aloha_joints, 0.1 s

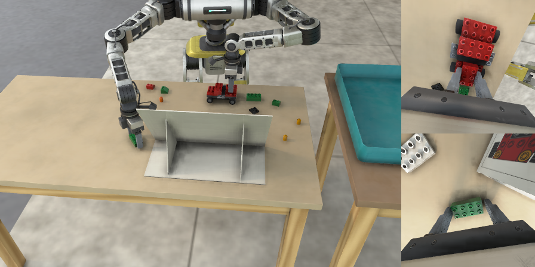R joints 79 42 -93 60 -92 77 -101, 554 -336 17, 0 0 -100, 87 50 0, 74. L joints 90 25 -104 127 -98 79 3, 286 52 63, 0 0 -100, -99 16 0, 30. Torso joints 299. Base. Camera 1615 -70 948, -76 -1 -65, 1 100 -3
[1.575, 0.441, -1.810, 2.215, -1.708, 1.380, 0.052, 0.28, 1.387, 0.730, -1.623, 1.046, -1.604, 1.349, -1.767, 0.68, 0.299, 0.000, 0.000, 0.000]

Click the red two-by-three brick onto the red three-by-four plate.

[1.574, 0.453, -1.814, 2.218, -1.712, 1.378, 0.044, 0.19, 1.386, 0.730, -1.623, 1.045, -1.604, 1.349, -1.767, 0.68, 0.299, 0.000, 0.000, 0.000]
